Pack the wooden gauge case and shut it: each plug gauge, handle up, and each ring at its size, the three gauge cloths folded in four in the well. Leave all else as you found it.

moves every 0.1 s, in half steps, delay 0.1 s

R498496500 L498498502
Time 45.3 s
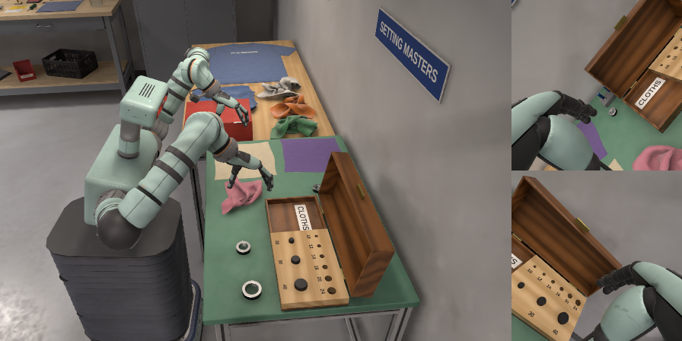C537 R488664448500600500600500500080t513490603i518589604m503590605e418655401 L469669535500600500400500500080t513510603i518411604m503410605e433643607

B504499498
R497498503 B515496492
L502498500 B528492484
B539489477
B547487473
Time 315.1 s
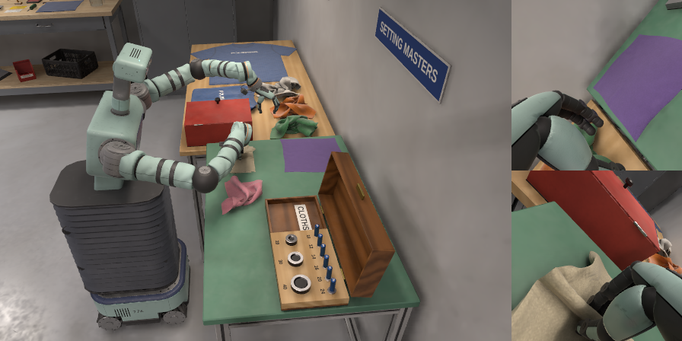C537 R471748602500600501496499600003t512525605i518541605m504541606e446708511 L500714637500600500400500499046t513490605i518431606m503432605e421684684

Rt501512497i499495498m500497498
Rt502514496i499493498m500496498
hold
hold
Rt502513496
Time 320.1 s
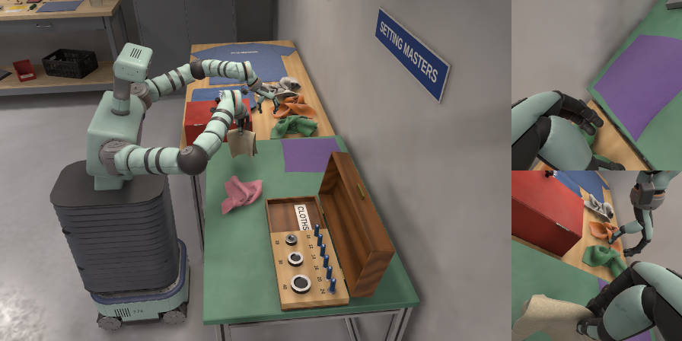C537 R476708586500600500542500591000t512526605i517538604m503539606e440680497 L501714637499600499400499499046t513490605i518431606m503432605e421684684

R505496466500510500500
R505496458500512500500
R507498451500516500500
R508498447500518500500
R508496445500518500500
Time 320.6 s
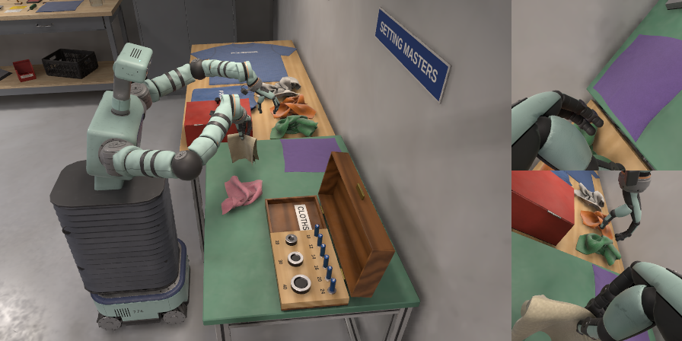C537 R478708575500600501553500585000t512526605i517538604m503539606e436679488 L501714637499600499400499499046t513490605i518431606m503432605e421684684

R508496445500518500500
R508498445500518500500
R508498445498518500500e474492469
R508496445498518500500
R508496447500518500500
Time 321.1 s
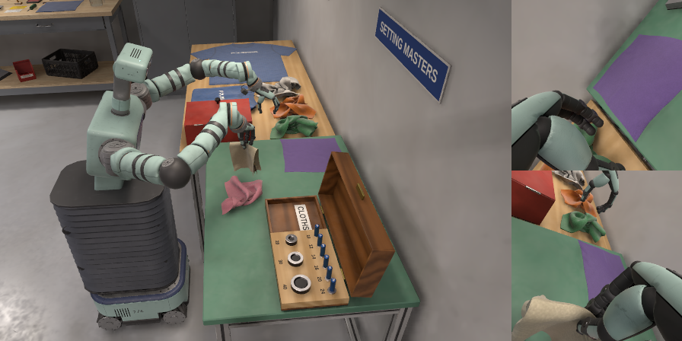C537 R481708559500600501567500574000t512526605i517538604m503539606e428678479 L501714637499600499400499499046t513490605i518431606m503432605e421684684

R508498447500518500500
R508498447498518500500
R506498445498518500500
R506496445500518500500
R508496447500518500500
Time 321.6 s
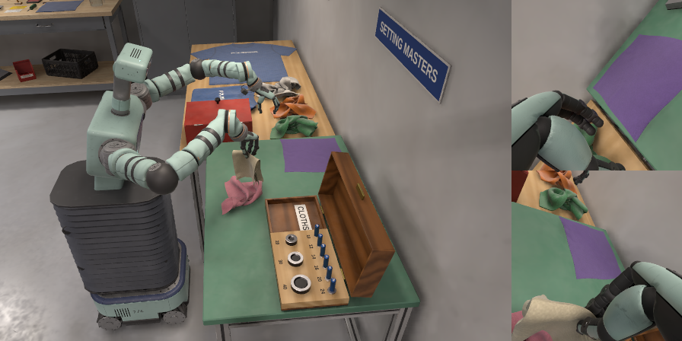C537 R484708546500600500578500563000t512526605i517538604m503539606e422677473 L501714637499600499400499499046t513490605i518431606m503432605e421684684

R508496447500518500500
R508498447500518500500
R508498447498518500500
R508496445498518498500
R508496447500518498500
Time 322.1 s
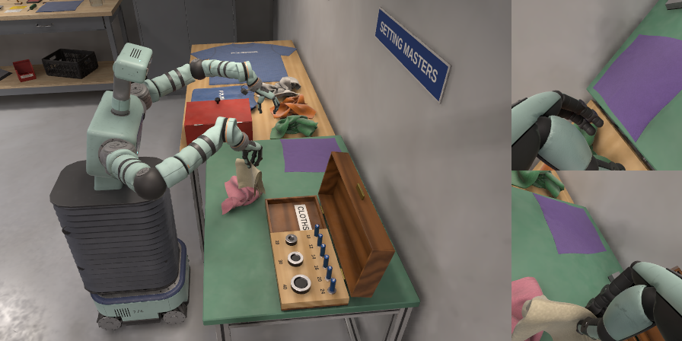C537 R487708529500600501588500547000t512526605i517538604m503539606e414677466 L501714637499600500400499499046t513490605i518431606m503432605e421684684

R506500447500518500500
R506502447498518500500
R507508451498520500500
R508512453500520500500
R508518455500520500500
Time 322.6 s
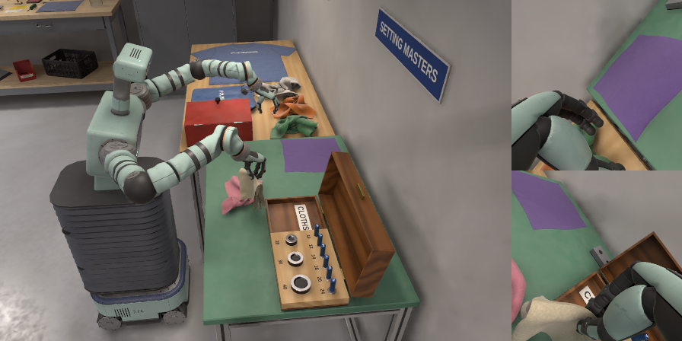C537 R490710514500600500595500530000t512526605i517538604m503539606e408678463 L501714637499600500400499499046t513490605i518431606m503432605e421684684

R509522457500522500500
R515522466500522498500
R520522473498518500500
R529522483498510502500
R537520492499504504500
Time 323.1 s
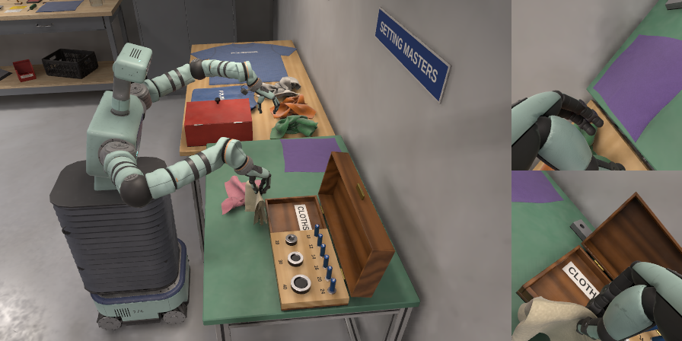C537 R495717504499600501599501512000t512526605i517538604m503539606e410680463 L501714637500600500400499499046t513490605i518431606m503432605e421684684

R543518498497502505500
R546518504499500504500e548512530
R546518506498500502500e548512532
R545520508498500502500e544514533
R543524509e544522533
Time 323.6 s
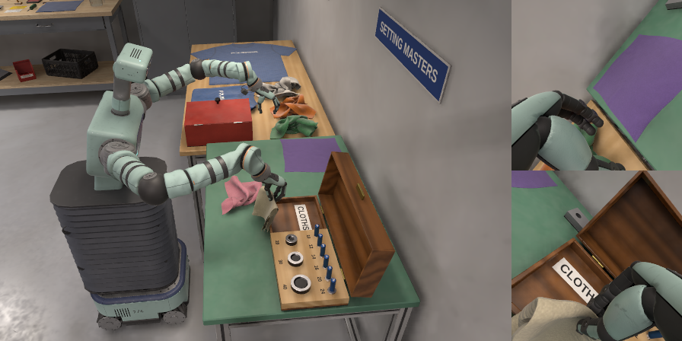C537 R507723503495600500599505511000t512526605i517538604m503539606e419682468 L501714637499600500400499499046t513490605i518431606m503432605e421684684

R543526507e540524532
R543530507500500500500
R543532507
R541530507498500500500
R541530507498500500500
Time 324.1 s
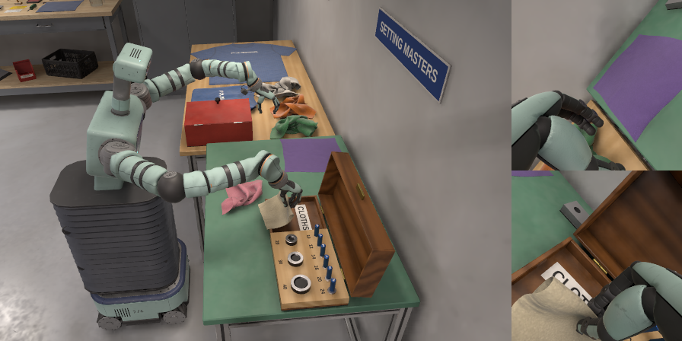C537 R521733505492600500599508511000t512526605i517538604m503539606e432690479 L501714637499600500400499499046t513490605i518431606m503432605e421684684

R541532507498500500500
R538532506498500500500
R534530505500500500500
R530526505500500500500
R524520505
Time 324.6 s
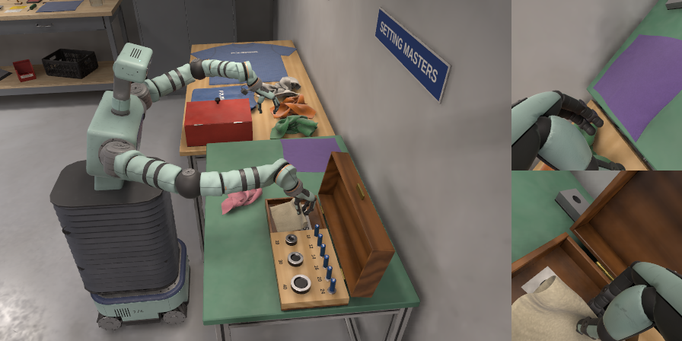C537 R532742506490599500599510511000t512526605i517538604m503539606e441697493 L501714637499600500400499499046t513490605i518431606m503432605e421684684

R513514505
R505508503
R498500502
hold
hold
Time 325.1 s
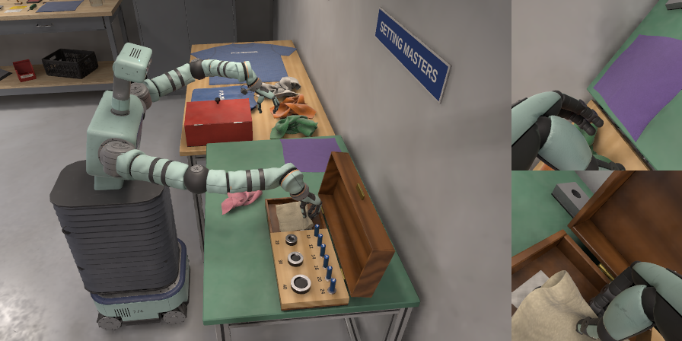C537 R535745507490599499599510511000t512526605i517539604m503539606e443698499 L500714637500600500400500499046t513490605i518431606m503432605e421684684

hold
R496498501500500500500
hold
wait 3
Rt501510497i500499499m500502499
Rt501500499i501511502m500514501
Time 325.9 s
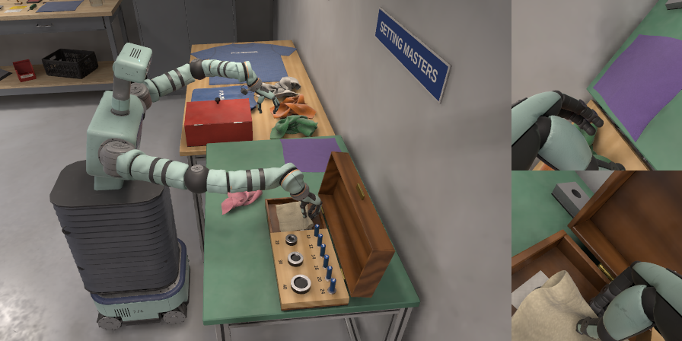C537 R535745507489599499599511511000t512526605i517539604m503539606e444698499 L500714637499600500400499499046t513490605i518431606m503432605e421684684

Rt500493499i501520501m500522501
Rt500491500i501520501m500516501
R494498501t500491500i500520499m500512500
Rt500496500i500516498m500513500
Ri500512498m500515500
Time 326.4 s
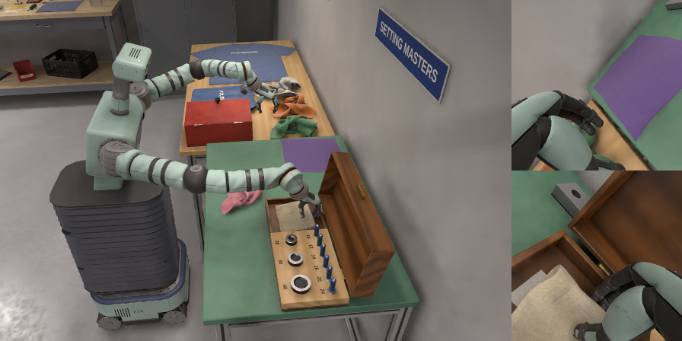C537 R535745507490599499599510511023t513518604i518558605m503552604e443698498 L500713637500600500400500499046t513490605i518431606m503432605e421684684

Rm500517501
Ri500504500m500518501
Rm500517502
Ri500499501m500517502
Ri500497501m500517502
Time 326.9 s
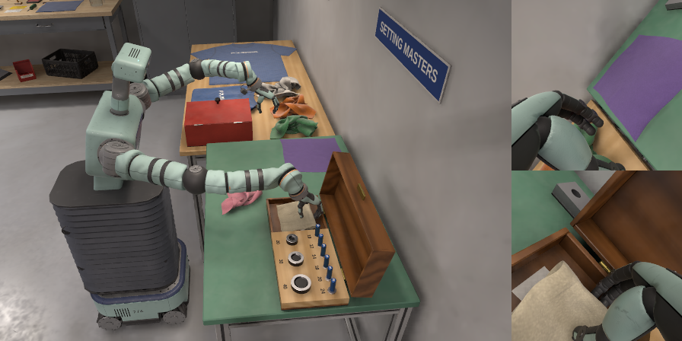C537 R535745506491600499599509510031t513518604i518566604m504557603e443698498 L500713637500600500400500499046t513490605i518431606m503432605e421684684

Ri500496501m500518502
Ri500495501m500518502
R501492504i500494501m500518502
R501484504i500494501m500518502
R499472506i500497500
R496462509i500500499m499516501
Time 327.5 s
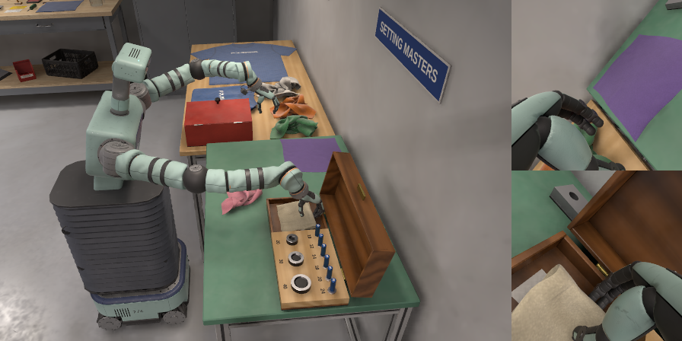C537 R535743507490600499599510510031t513518604i518560606m504562605e443698498 L500714637499600500400499499046t513490605i518431606m503432605e421684684

R492454512502498498500m499512501
R487452513501498494500i500501500m500497500
R481454515501500494500m500488499
R481458517501500494500m500487499
R487468515501500494500m500491499
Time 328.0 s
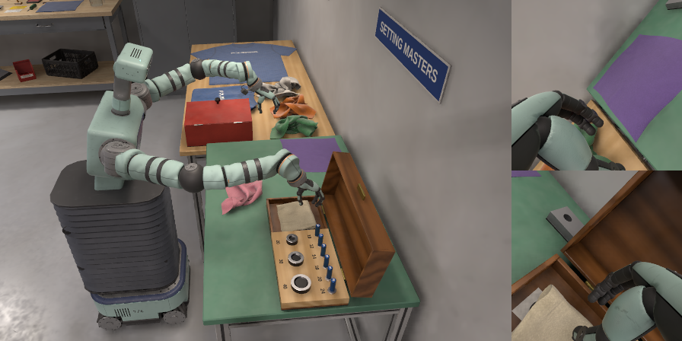C537 R533731510495600499599505511032t513518604i518561605m503565605e440691492 L500713637500600500400500499046t513490605i518431606m503432605e421684684

R490476510501500496500
R494486508
hold
hold
hold
hold
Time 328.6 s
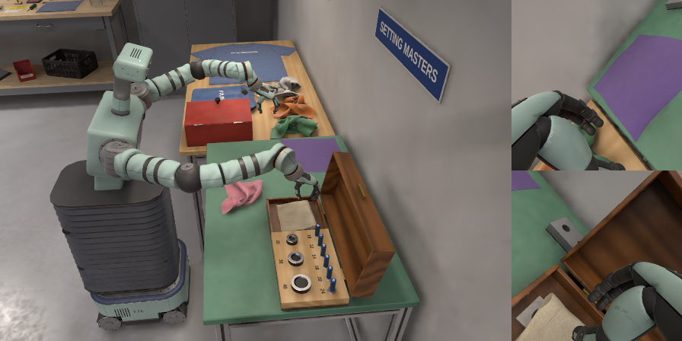C537 R532728512497600500599503511030t513518604i518561605m503561605e439690490 L501714637499600500400499499046t513490605i518431606m503432605e421684684

hold
R494496501
hold
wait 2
R497496513t500494500i500506500m500506500 L502502500
R494496526t500492500i500508500m500508500 L508508498
